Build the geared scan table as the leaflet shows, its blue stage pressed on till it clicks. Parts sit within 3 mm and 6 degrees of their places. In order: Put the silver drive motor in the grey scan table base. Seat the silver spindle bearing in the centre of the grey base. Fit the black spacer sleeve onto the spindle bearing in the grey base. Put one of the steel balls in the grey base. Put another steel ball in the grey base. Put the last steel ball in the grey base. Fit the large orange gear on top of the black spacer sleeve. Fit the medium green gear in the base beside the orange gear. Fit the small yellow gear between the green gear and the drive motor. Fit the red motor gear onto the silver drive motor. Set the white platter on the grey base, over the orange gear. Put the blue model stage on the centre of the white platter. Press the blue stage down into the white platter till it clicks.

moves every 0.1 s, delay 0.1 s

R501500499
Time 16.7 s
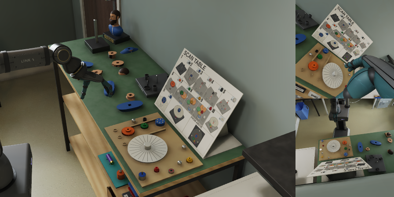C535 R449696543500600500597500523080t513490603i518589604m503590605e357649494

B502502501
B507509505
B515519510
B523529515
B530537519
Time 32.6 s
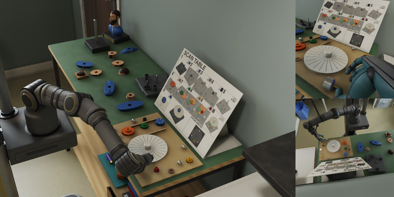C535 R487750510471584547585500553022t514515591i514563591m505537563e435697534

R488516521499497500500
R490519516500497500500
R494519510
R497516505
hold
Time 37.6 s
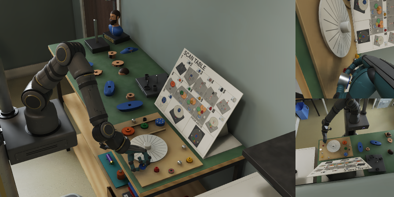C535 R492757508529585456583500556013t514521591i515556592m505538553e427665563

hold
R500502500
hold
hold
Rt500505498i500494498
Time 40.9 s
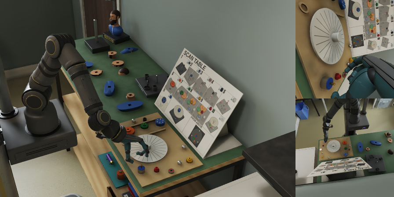C535 R488746513529585456583500556049t514502603i515581604m504547591e417657566

Rt499491499i504505500m502531506
Rm501515500
hold
Rm500503500
hold
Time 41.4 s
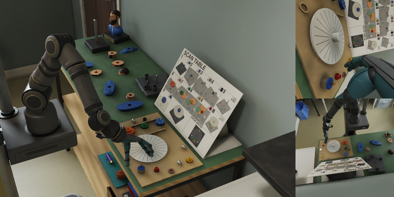C535 R488746513529585456583500556080t513490603i520589604m505590605e417657566

Rt500507501i500498501m500497500
R501499500502501501500t500513501i500492501m500491500
R501498499504501503500t500515501i500488501m500488500
R502497498508502505500t500513500i500489500m500488500
R503497497511503507500t500513500i501490500m500488500
R503497495515504510500t500507500i501490500m500488500
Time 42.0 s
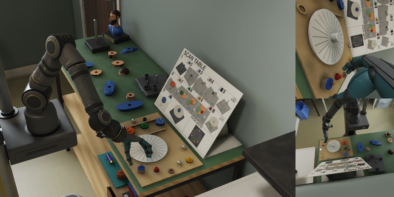C535 R489746513526588460584500555056t513507604i520575606m505576605e418658566

R503496494519505512500t500504500i500501500m500499500
R503496493521506513500t500508500i500499500m500499500
R503496493522506513500t500502500i500496500m500496500
R503497493521506512500i500496500m500495500
R503498494519505510500i500496500m500496500
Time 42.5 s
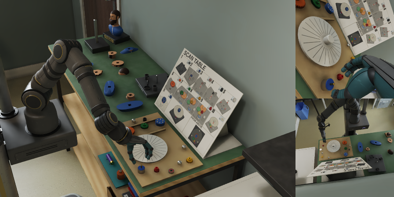C535 R489745511512597479587500550041t513516605i520570606m505569605e424662563

R503499495515504508500t500502500i500499500m500499500
R502499497512503506500t500508499i499497499m500497499
Rt500499500i500498500m500499500
hold
hold
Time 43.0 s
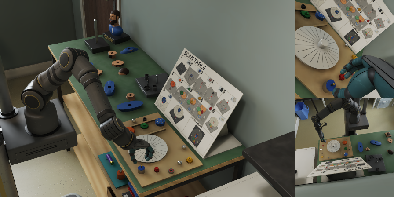C535 R490744510500600499589500545035t513517604i520565605m505564605e430669558

hold
hold
R501506500
R502513500
R502522500
R501527500
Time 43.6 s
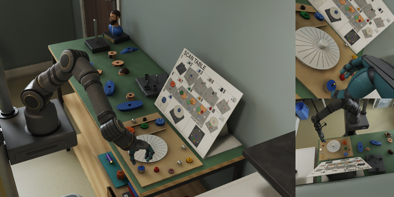C535 R490746510500600500589500545038t513514604i520565606m505564605e431670557

R501526500
R501521501
R500513500
hold
hold
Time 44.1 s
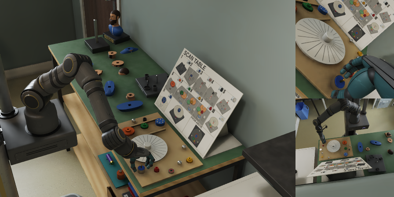C535 R490755510500600500589500545038t513514604i520565606m505564605e433672556

hold
hold
Rt500503500i500496500m500497500
Rt500505500i500493500m500495500
Rm500495500
Rt500504500i500493500m500495500
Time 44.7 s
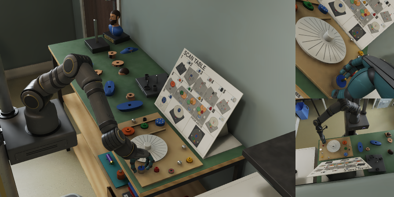C535 R490755510500600500589500545033t513516604i520561606m505562605e433672556

Rt500504500i500493500m500495500
Rt500504500i500493499m500495500
Rt500499500i500498499m500495500
Rm500495500
Rt500506499i499496499m500499499
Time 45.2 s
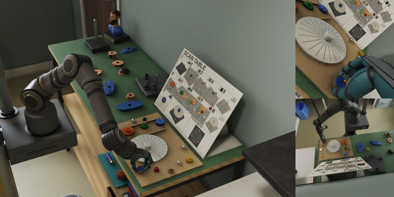C535 R490755510500600500589500545023t513519605i521555606m505555606e433672556

Rt501515497i499493499m500497498
Rt501518495i499491498m500495497
Rt502516496
Ri498491497m500493497
hold
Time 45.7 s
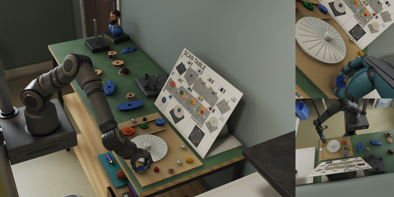C535 R490755510500600500589500545021t512521604i521554606m505554605e433672556

hold
R501493501
R501486503e498496506
R501477513
R501472526500500501500
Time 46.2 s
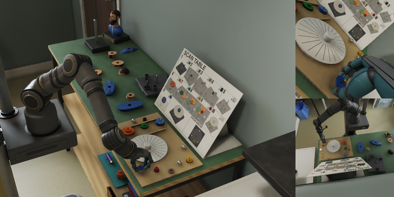C535 R490753510500600500589500545021t512520604i520554606m506554605e432671557

R502472545
R503476560
R504483572499500501500t503518495i498490497
R504489578499500502500t503520495i498489497m499492497
R503494580t503522493i498488496m499491496
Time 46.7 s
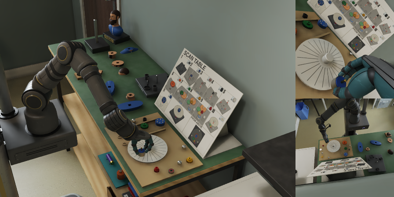C535 R491744529499600499590501544021t512520604i520554606m506554605e422661569

R503497580500500502500e470482528
R503498580500500502500i498487496
R503499580t503521494
R504500580500500502500
R504500581
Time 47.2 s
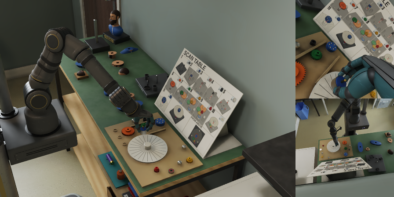C535 R492743559496600498590504544020t513521604i521554606m505554605e411655578

R504500581
R503499581499500501500
R503499580
R504499580499500501500
R504499580500500501500e498507532
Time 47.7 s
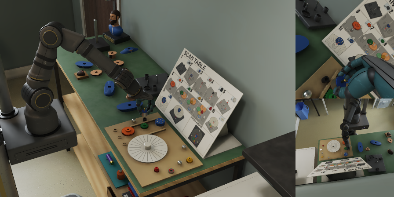C535 R493743590495600497590506544020t513521605i521554606m505554605e407654585

R504500581500500502500e499510536
R503500581e500513540
R503500581500500502500
R503500580
R503502578499499501500
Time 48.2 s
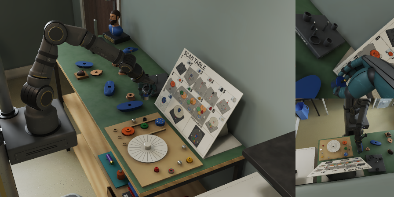C535 R494743618493600497589508544020t513521605i521554606m505554605e407657597

R503505573
R503509564499500501500
R502512550500500501500
R502514535
R501511520
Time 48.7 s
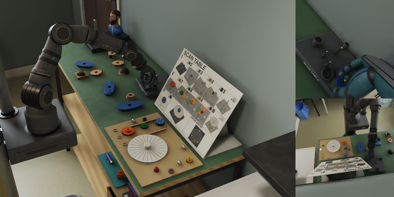C535 R495745644491599495589510544020t513521605i521554606m505554605e408666611

hold
hold
hold
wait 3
R501499498
Rt503521493m500492497
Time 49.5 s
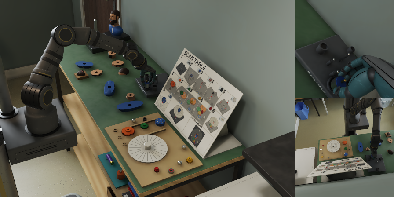C535 R495748650491599496589510544020t513521605i521554606m505554605e409669614

hold
R500499499
hold
hold
R501501501499500504500
R501503502499501507500
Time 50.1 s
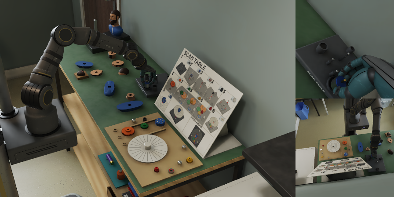C535 R495748649491599496589510544020t513521604i521554606m505554605e409669614

R502504502
R501504501
R501503500500500502500
R501503500
R502502500
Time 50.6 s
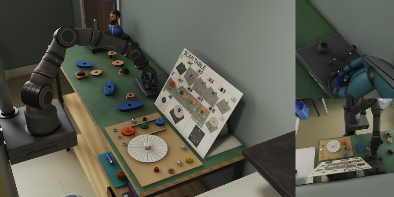C535 R495749650485599495589516544020t513521604i521554606m505554605e411671615

R503501500
R503501501
R503500501501500499500
R502501500502500497500
R501501499503500494500
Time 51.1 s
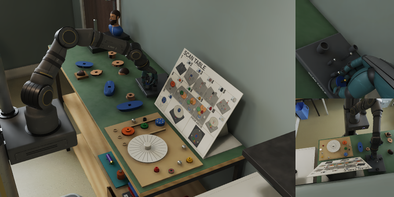C535 R496750651484599495588516544020t513521604i521554606m505554605e412672615

R499501499504500492500
R498502498504500491500
R497502498505500490500
R497503498505500490500
R497503498
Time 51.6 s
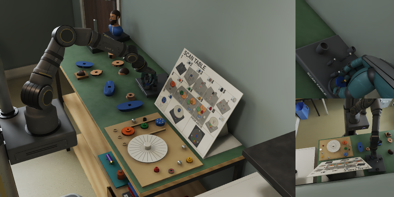C535 R496750650495600500589505544020t512520604i521553606m505553605e409668612

R498503498
hold
hold
hold
hold
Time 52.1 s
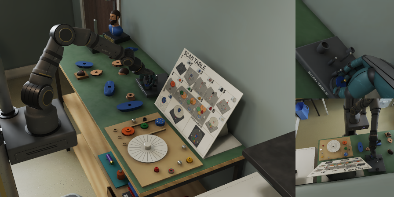C535 R495751650500600503590499545020t512521604i521553606m505554605e409667611

Rt502511498i499493498m500496499
Rt500499500i500499500m500499500
Ri500501500m500501500
Rt500499500i500502500m500502500
Rt500499500i500502500
Rt500498500i500502500m500502500
Rt500495499i499508499m500506499
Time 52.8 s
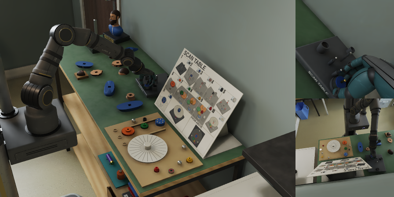C535 R495752650500600502590499545025t512518605i521556606m505556605e409667611

Rt500497500i499507499m500506500
Rt500499500
Ri500501500
R501497500
R501493500
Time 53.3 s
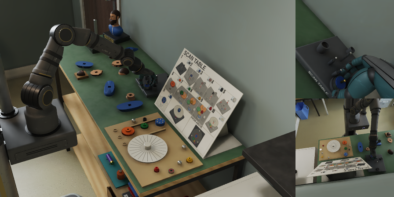C535 R495751650500600503590499544035t512515604i520563605m505562605e409667611

R501485500
R500477499e489496501
R500472499e488495500
R500471499
R500476500
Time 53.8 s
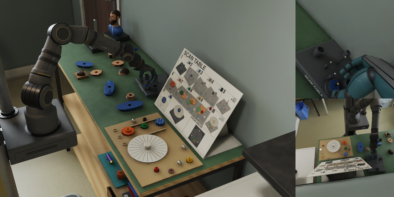C535 R495744650500600503590499544034t512515604i520563605m505562605e406665611

hold
hold
hold
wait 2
Ri499501500
Rt500494501i498508501m499492496
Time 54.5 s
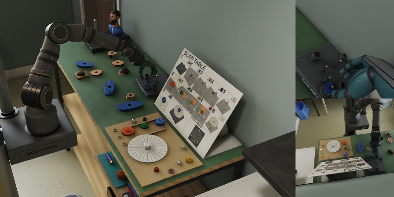C535 R495740650500600503590499545034t512515604i520563605m505562605e405665610

Rt500485501i496517501m499481483
Rt500478500i495522499m500476467
Rt501480498i495517497m501484464
Ri496509497m501494477
hold
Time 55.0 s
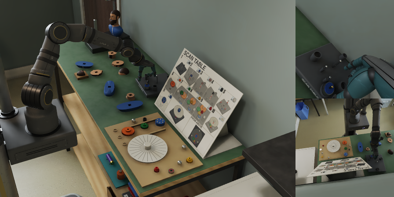C535 R495740650500600503590499545056t513493604i514586605m505537569e405665610

Rm500500496
Rm500500498
R497500497t500505501i500495499
R492500493t500509500i500489492
R487500483t500511495i500488490
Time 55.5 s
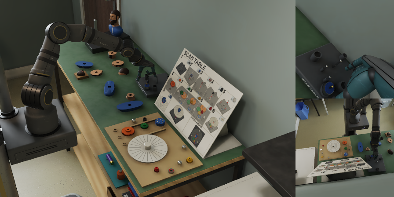C535 R495740650500600503590499545050t513495604i513578604m505537563e404664610

R484500469t500513488i500490487
R486501453t500511487i501491492
R490502439t500511491i501490496
R496503429499500500500t500510496i500497499
R501503423t500503499i500497500
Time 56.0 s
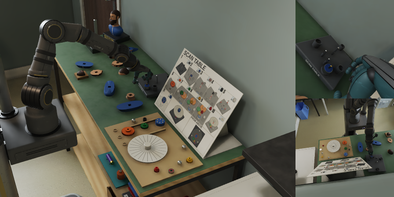C535 R490740636500600503590499544026t513512591i514563591m505537563e402658601

R506503421t500504499i500498500
R509503421
R513503421t500499500
R515503421t500501500i500496499m500500499e514501483
R517504421t501500500i500500501m500500499
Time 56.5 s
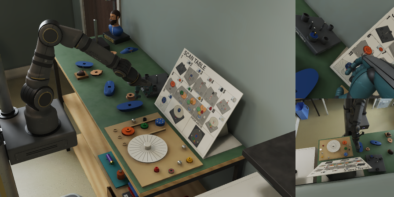C535 R493742603500600502590499544020t513516590i514560591m505537562e405653585

R518504421499500500500t500502500i500498500
R519503422i500502500m500500501
R520503422t500501500
R520503422
R521503422
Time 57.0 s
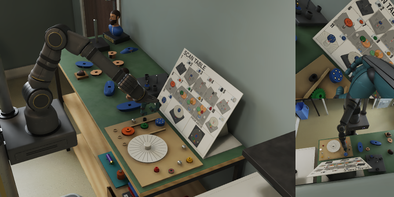C535 R501743573500600501590499545018t514518590i514561591m505537563e415657581

R521503422499500500500
R521503423e539526479
R521503423e539530475
R521504423
R521505423
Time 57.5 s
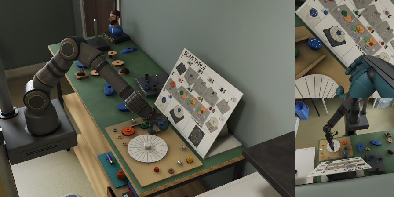C535 R509744544500600501589500545018t514518590i514561591m505537563e430667573

R522505423
R521506427
R519508433
R515509444
R511510458499500499500
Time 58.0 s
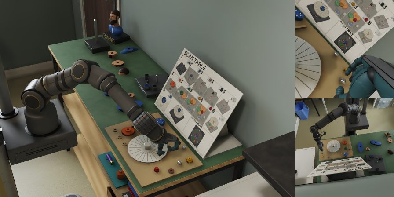C535 R517747517499600501590500545018t514518590i514561591m505537563e440683555

R507509472
hold
hold
hold
hold
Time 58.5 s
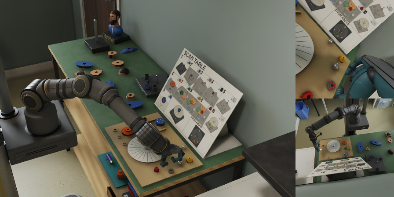C535 R519749509500600500589500545018t514518590i514561591m505537563e441690548

hold
hold
hold
R501499501
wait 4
R500507501
R499514501
R499524501
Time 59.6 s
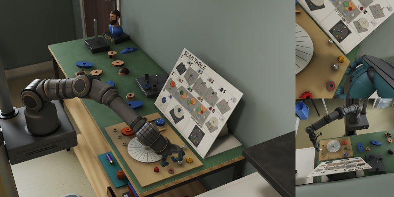C535 R519750510500600500589500545018t514518590i514561591m505537563e441690549

R499529501
R499528501
R500522500
R500514500
hold
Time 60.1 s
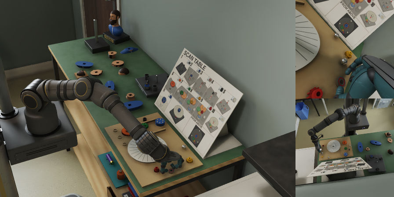C535 R518759510500600500589500545018t514518590i514561591m505537563e442693548

hold
hold
Rt501502500i500498501
Rt501505500i500496501
hold
Ri500495500
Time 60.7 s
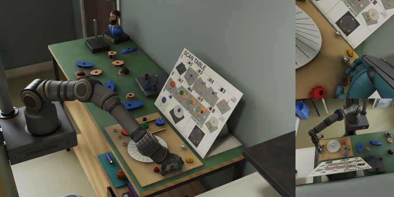C535 R519760510500600500589500545016t514520590i514560591m505537563e442693548

Ri501495500
Rt500501500i501495500
Rt500502500i501495500
Ri500495500
Rt500500499i500498499m500500499
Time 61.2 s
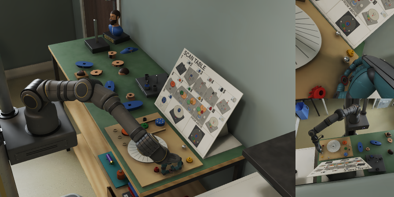C535 R519760510500600500590500545010t515523590i515555591m505537563e442693548

Rt500503498i500496498m500500497
Rt500507497i501494497
Rm500500497
Rt501507498i501493498m500500497
hold
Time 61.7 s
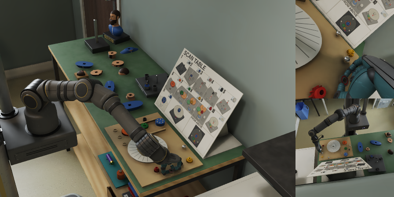C535 R519760510500600500590500545009t514524590i515554591m505537559e442693548

Rm500500497
hold
hold
R500494501m500500498
R500486502
R499474508e499485512
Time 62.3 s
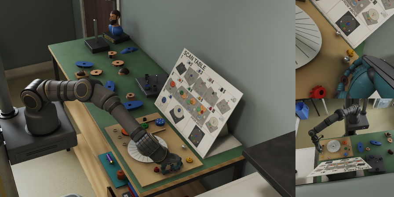C535 R518759510500600500590500545009t515524590i515554591m505537555e442693548

R497465517500501500500m500501498
R494461533
R492460549
R489465562500501500500
R488471569500502501500
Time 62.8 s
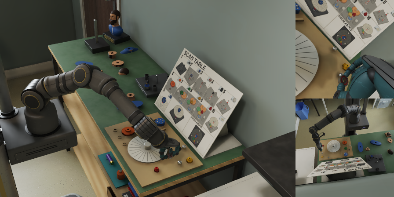C535 R517746522501600500590499544009t515524590i515554591m505538553e439679560

R487477573
R486482575
R486486577500501500500e467468541
R486490577
R486494577500501500500
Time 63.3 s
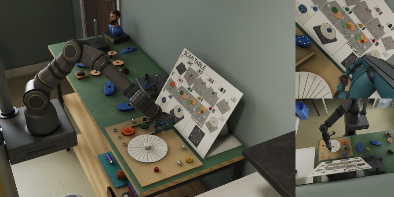C535 R511739550500600500591500542009t515524590i515554591m505538553e427664577

R486496577501501501500
R487498577501502501500
R487499578
R488500578
R488500578500501500500
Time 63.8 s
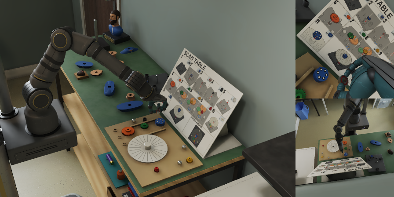C535 R507738577500600500592500540009t515524590i515554591m505538553e417659584

R488500578e479496522
R489499578500501500500e482499525
R490500578500501500500e484503529
R491499578
R493500578501502500500
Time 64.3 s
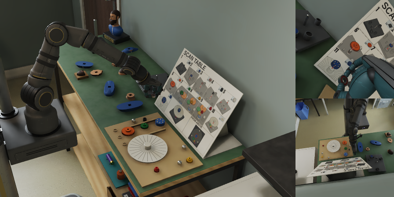C535 R502738609500600500592501538009t515524590i515554591m505538553e408657595

R494499578
R496499578
R498500579500501500500
R502501578500502499500
R506504576e501537545
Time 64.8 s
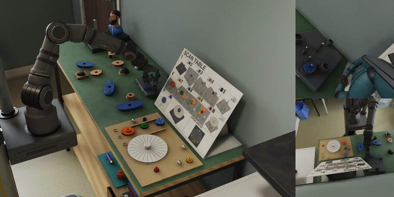C535 R500738639499600500593501537009t515524590i515554591m505538553e405664609

R511507569
R516510559
R518513543
R519513527501501500500
R514510514
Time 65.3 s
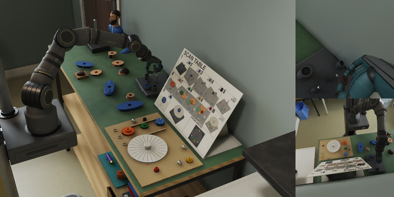C535 R505741661500600500594500535009t515524590i515554591m505538553e410679621

hold
hold
hold
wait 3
R501499498
hold
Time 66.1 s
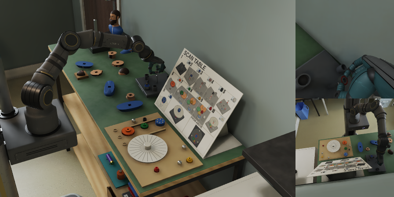C535 R507743663500600500594500535009t515524590i515554591m505538553e412681622

hold
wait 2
R500502498
R501505498
R501507498
R501507499500499500500
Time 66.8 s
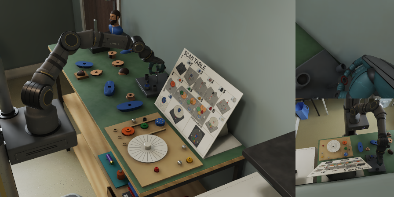C535 R507743662500600500594500535009t515524590i515554591m505538553e412681622

R500506499500494500500
R500504500500488500500
R500503499500484500500
R501502499500481500500
R500501499500481500500
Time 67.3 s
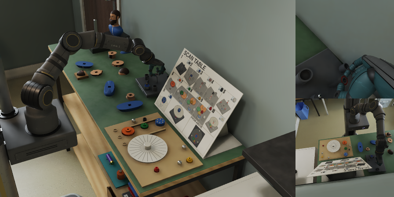C535 R508746662500600500590500543009t515524590i515554591m505538553e414680620

R500502500500480500500
R500502500500480500500
R500503500500481500500
R500502500500486500500
hold
